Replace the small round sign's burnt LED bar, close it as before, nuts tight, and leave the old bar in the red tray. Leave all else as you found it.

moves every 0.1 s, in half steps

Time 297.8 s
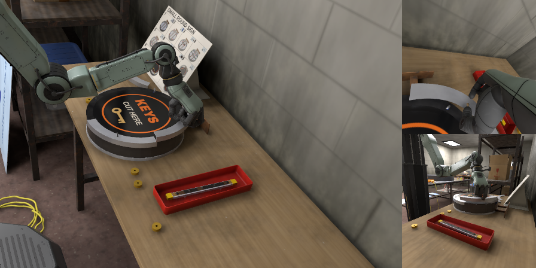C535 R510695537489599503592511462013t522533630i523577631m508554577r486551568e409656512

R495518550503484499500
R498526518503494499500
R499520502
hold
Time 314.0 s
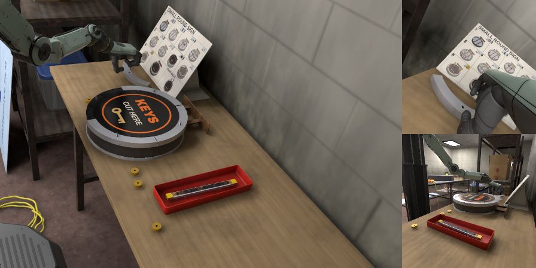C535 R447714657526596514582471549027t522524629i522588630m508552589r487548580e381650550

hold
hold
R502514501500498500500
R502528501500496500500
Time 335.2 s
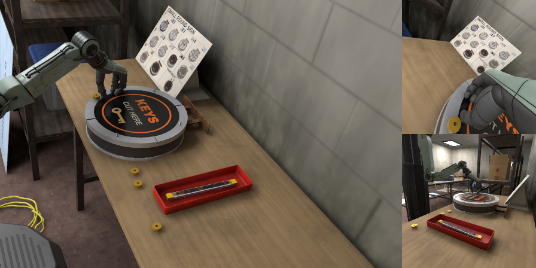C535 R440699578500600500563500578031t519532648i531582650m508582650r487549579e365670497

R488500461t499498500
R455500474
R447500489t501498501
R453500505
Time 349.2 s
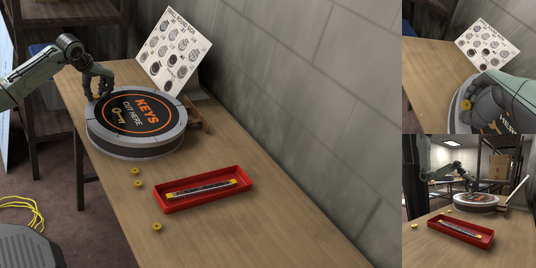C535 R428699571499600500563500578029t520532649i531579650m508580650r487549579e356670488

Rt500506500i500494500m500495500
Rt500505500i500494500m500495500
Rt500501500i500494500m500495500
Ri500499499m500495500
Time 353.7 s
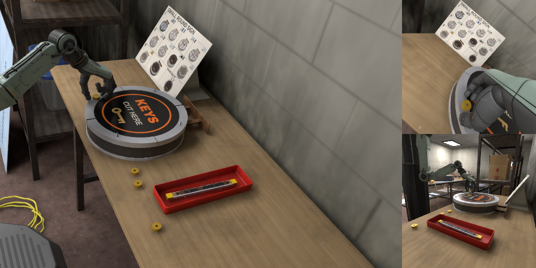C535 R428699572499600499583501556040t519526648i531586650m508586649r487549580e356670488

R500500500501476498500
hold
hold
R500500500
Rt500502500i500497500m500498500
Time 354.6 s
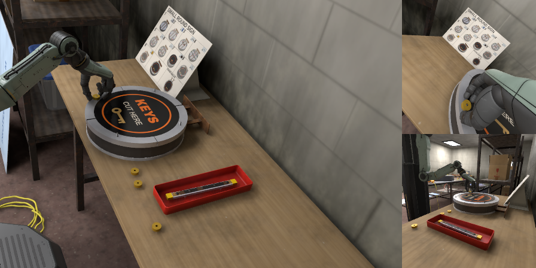C535 R428699572500600500577500564031t519530648i531580650m508582649r487549580e356670487

Rt500503500i500495500m500496500
Rt500503500i500495500m500496500
Rt500503500i500495500m500496500
Rt500503500i500495500m500496500
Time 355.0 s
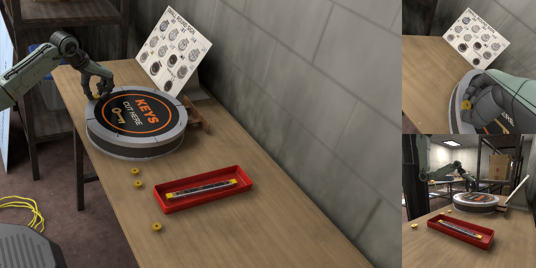C535 R428699572500600500577500564022t519534648i531574650m508576649r487549580e356670487

Rt500504500i499500499m500496500
Rt500499500i499500499m500496500
Rt500502500i499496500m500499500
Rt501510498i499492499m500497499r500500498
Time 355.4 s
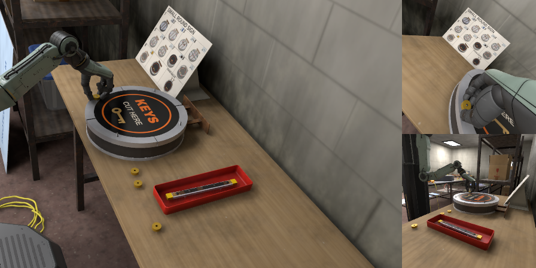C535 R428699572500600500577500564020t519534649i531573651m508574650r487549580e356670487

Rt501515496i499490497m500495497r500500496
R498502499500506500500t501515496m500494497
R500502500500518500500t501516496i498490497m500493497r500500496
R500500500500532500500t501518495i498489497m500492497r500500497
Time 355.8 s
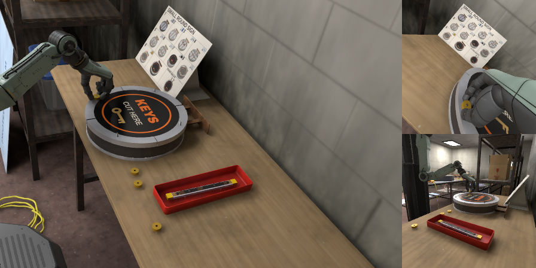C535 R428699572500600500583500556017t519536648i531572650m508573649r487549574e356670487

R500500500500548500500t502520494i498488496m499491496r500500497
R500502500500558500500t504520494r500501497
R500502500500562500500r500501497
R501500498499562502500t508519495r500501497
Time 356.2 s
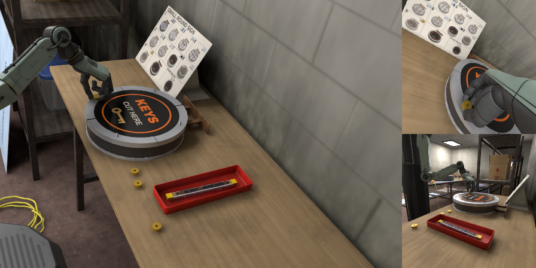C535 R428699572500600501599500516014t514538648i532570650m507572649r487550571e359671490

R501500498499562502500
R500500500497562501500t510519495r500501498
R500500500497562501500
R501500498500550500500
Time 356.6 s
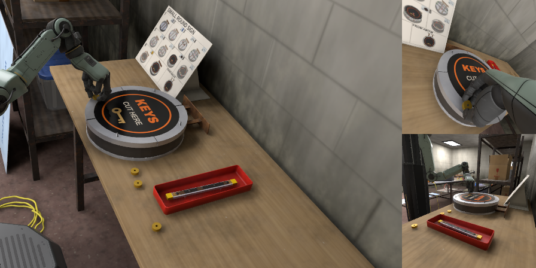C535 R428699572500600501596500471014t514538648i532569650m507573649r487551568e364670501

R499500497500526500500t511519494m500490496r500501499
R499500497
hold
Rt513519494
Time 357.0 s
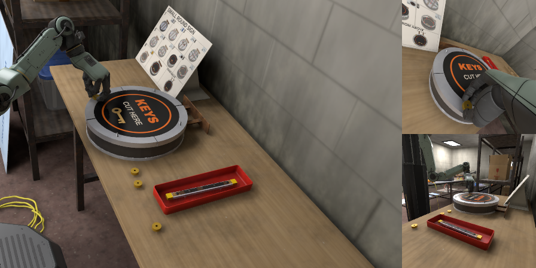C535 R428699572500600501594500465015t515538648i532569650m508573649r486552568e365670504

R500500500500500500500
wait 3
Rt508513497i498494498m500493498
R499500497t502503500i499499500m500498500
R499500497499502502500t500499500i500501500m500501500
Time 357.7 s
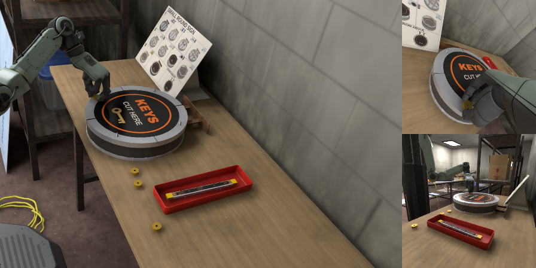C535 R428699572500600501594500466016t516537648i532570650m508574650r486552567e365670503

hold
Rt501499499i500501499
Rm500501500
Rt501497500i500503500m500504500
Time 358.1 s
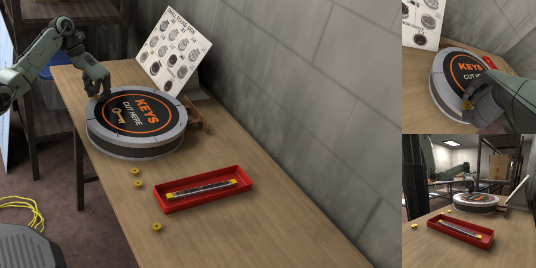C535 R428699572500600500594500465020t516535648i533573650m508575650r486552567e365670504

R501500498t502493501i500510500m500508500r500498504
Rt502494501i499511500m500506500r500499506
Rt502498500i498507500r500499506
Ri498501500r500499507
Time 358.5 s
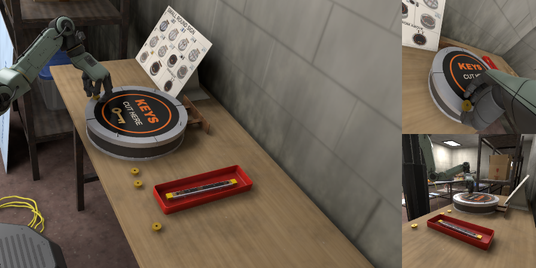C535 R428700572500600500594501465035t518529648i532583650m508583650r487550573e365670504

Rt501501500
R500494500r500499504
R500482500
R504470493500496500500t501500500
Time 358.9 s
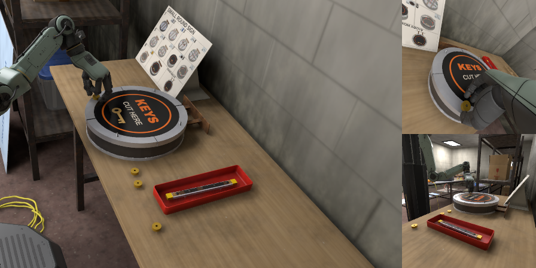C535 R428698572500600500594500465033t519530648i531582650m508583650r487549579e366670504

R515462474500486500500r500500501
R530462452500476500500
R542478434500468500500
R546494425500464500500
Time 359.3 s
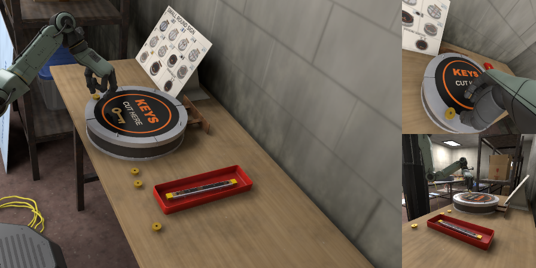C535 R434691562499600500598501481033t519530648i531582650m508583650r487549580e363671498

R544500428501464498500
R542500434501466498500
R540500437499468497500
R539500439499470497500
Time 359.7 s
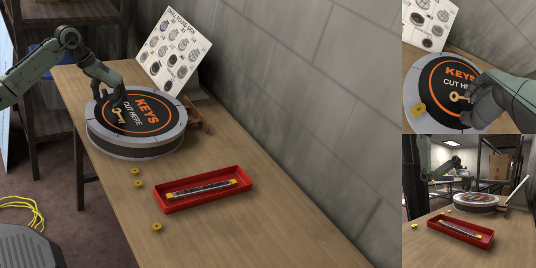C535 R444691547499600500600501508033t519530648i531582650m508583650r487549580e356671489

R537500441501470498500
R537500441500472500500
R537500441498472499500
R538500444499470497500
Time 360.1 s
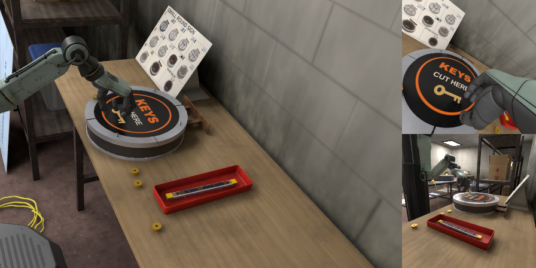C535 R452691534499600501595501530033t519530648i531582650m508583650r487549580e354670490

R537500441499470497500
R540500437498468499500
R542502434500466500500
R546504428500464500500
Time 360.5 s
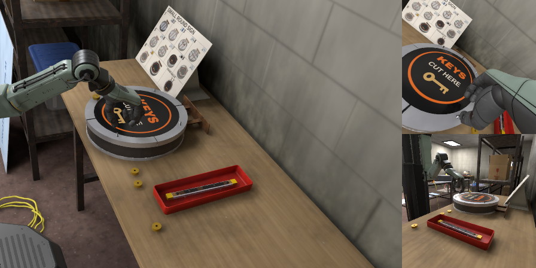C535 R460691523500600501587500550033t519530648i531582650m508583650r487549580e361671493

R550508423498462499500
R549524424498462499500
R545544429497464501500
R535564444497472501500
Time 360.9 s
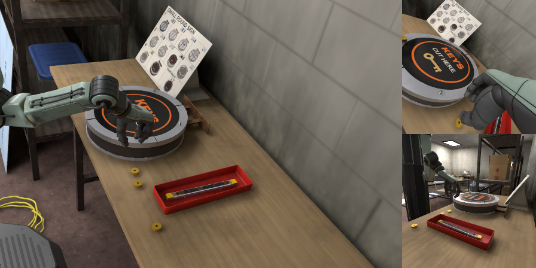C535 R471696504500600500567500575033t519530648i531582650m508583650r487549580e376670490

R522578464500482500500
R510572482500492500500
R502554494498498499500
R500530500
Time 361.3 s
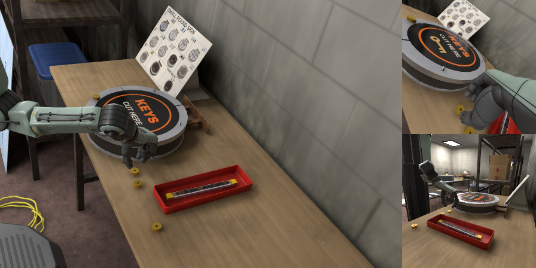C535 R474711499499600501560500580033t519530648i531582650m508583650r487549580e378669489

hold
R500500500
hold
R500500500
R500510500
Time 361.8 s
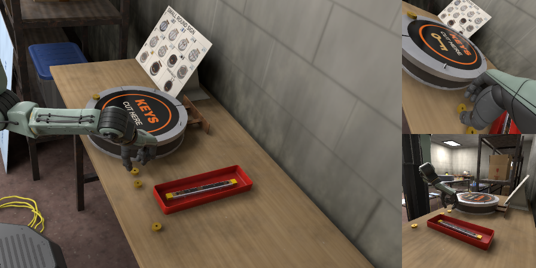C535 R474713499500600500560500580033t519530648i531582650m508583650r487549580e378669489

R499522497
R499530497
R499532497
R500522500498500499500
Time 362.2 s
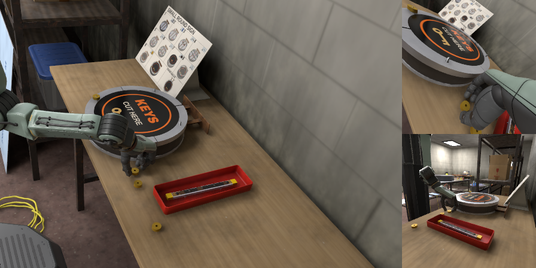C535 R474718499500600500560500580033t519530648i531582650m508583650r487549580e377669489

hold
hold
R500500500
Rm500499500
Rt500504500i500497500m500496500
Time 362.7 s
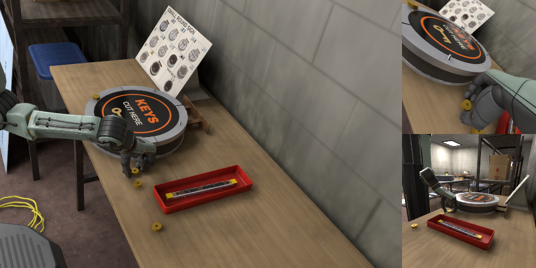C535 R475720499500600500560500580033t519530648i531582650m508582650r487549580e377669489

Ri500496500m500495500
Rt500504500m500495500
Rt500503500i500496500m500495500
Rt500503500i500496500m500495500
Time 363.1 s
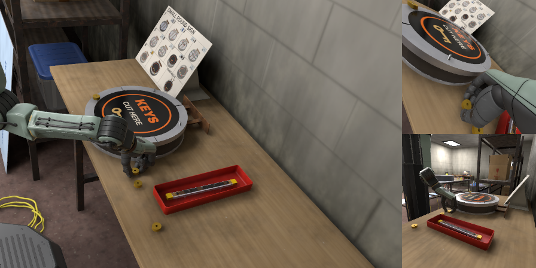C535 R475720499500600500560500580022t520535648i531577650m508575650r487549580e377669489

Rt500503500i500496500m500495500
Rt500499500i500496500m501500500
Rt500503499i500499500m500499499
Rt501509498i499498499m500497498r500500497
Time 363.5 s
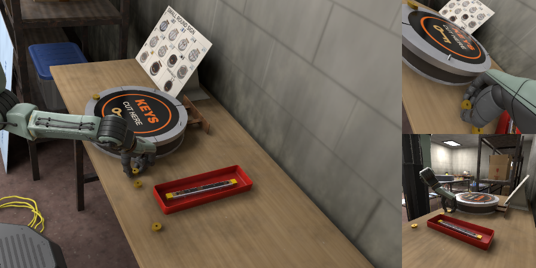C535 R475720499500600500560500580021t520534649i531574650m508574650r487549580e377669489

Rt501512497i499498499m500495498r500500496
R500486500i499496499
R500468500i500495499r500500497
R501442506500498500500i500494498m499494498r500500497
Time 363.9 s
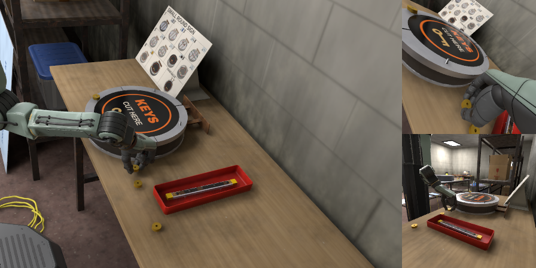C535 R475716499500600500560500580018t520537648i531576650m509574649r487549576e377669489

R501420513500496500500t500510498i499494498r500500497
R503410531500490500500t500511497r500501497
R503414550502484501500r500501497
R504432570502478501500r500501497
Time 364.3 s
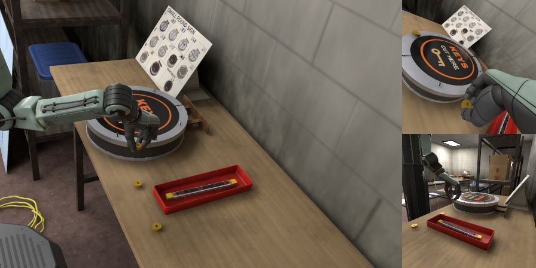C535 R475696507501600500552500585018t520537648i530575650m508573649r487550571e382668489

R507450587500474500500
R506470598501470503500t501511497r500501497
R506486603502468501500
R507496604502468501500
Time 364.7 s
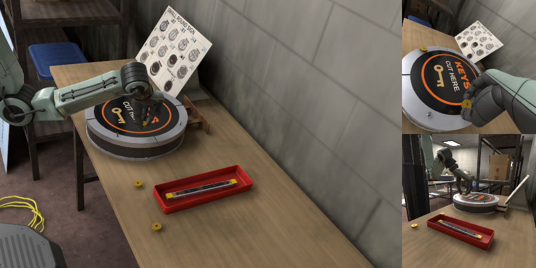C535 R476691526500600499535501594018t520537648i530575650m508573649r487551568e391666493

R507498604502470501500
R507500604503470499500
R506500605503468499500
R506500605503468499500
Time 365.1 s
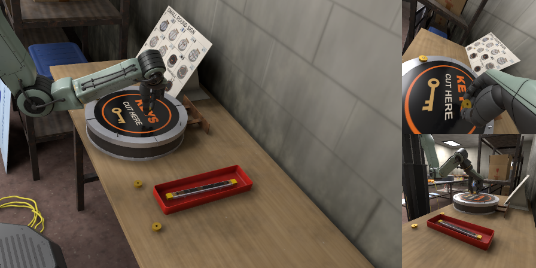C535 R478690552500600499508501600018t520537648i530575650m508573649r487551567e400662501

R507500604503468499500
R506500603503470499500
R506500603501470498500
R507500604501468498500
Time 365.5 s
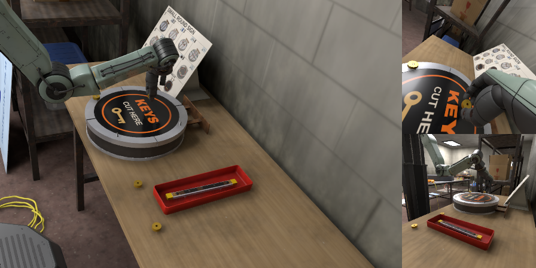C535 R479691574500600499484501599018t520537648i530575650m508573649r487551567e410656512

R507500604503468499500
R507500601502470501500
R506502598502472501500
R504512573503478499500
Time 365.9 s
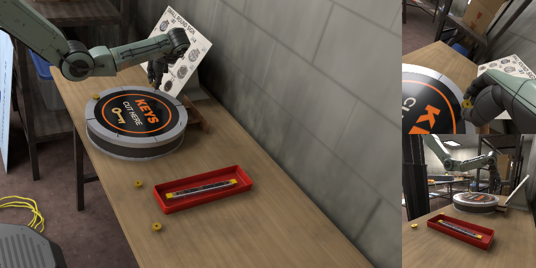C535 R480691596499600499463500593018t520537648i530575650m508573649r487551567e421643526

R501526537501488498500
R502524511
R502510501
R501500498503500499500
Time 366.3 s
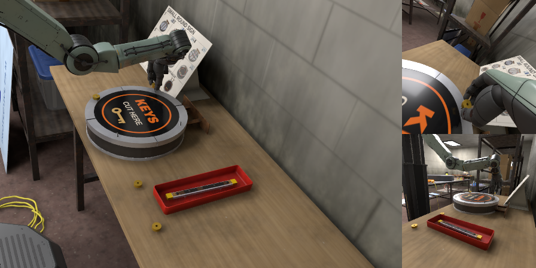C535 R480695599500600500460500592018t520537648i530575650m508573649r487551567e424640530

hold
hold
R502502501
R501504503
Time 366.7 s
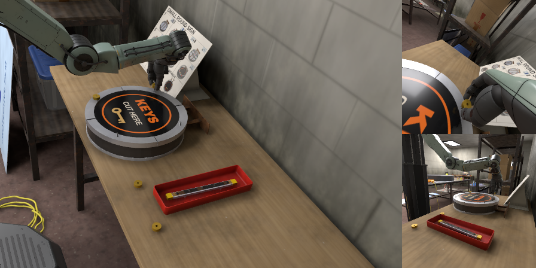C535 R480695599500600500460500591018t520537648i530575650m508573649r487551567e424640529

R501506503
R502510501
R500510500t500511497r500501500
R500510500
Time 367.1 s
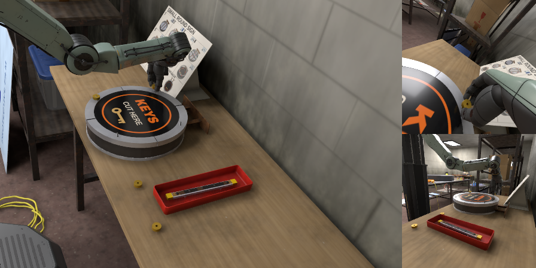C535 R480697599500600500460500592018t520537648i530575650m508573649r487551567e424640530

R500512500
R501510498
R501506498
hold
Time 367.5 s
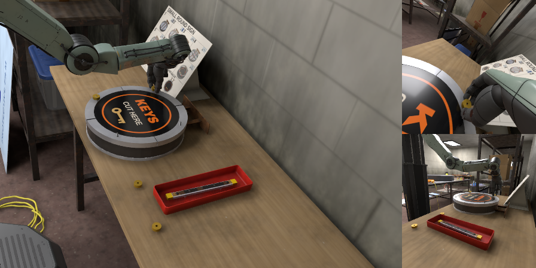C535 R480699599500600500460499591017t520538648i530576650m508573649r487552567e424640530

R500500500
hold
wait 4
R501500498500518500500
R501500498500538500500
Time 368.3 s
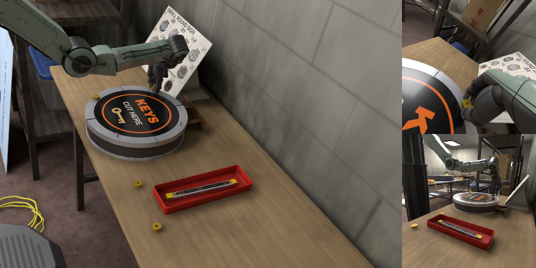C535 R480699599499600500465500594017t520538648i530576650m508573649r487552567e422641529

R499500497498556499500
R498502499498568499500
R498502499501572498500
R498502499501570498500
